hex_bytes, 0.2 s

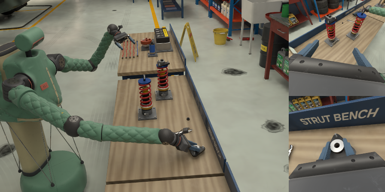R 220 1045 1377, 82 54 20, 23 0 -97, 39. L -180 714 2303, 59 50 -63, -78 16 -60, 110. Base. Camera 1825, -3 45 89, 100 7 0

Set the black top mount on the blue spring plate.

94D7286D67D381080DB2B8018027FC800800800000800800800
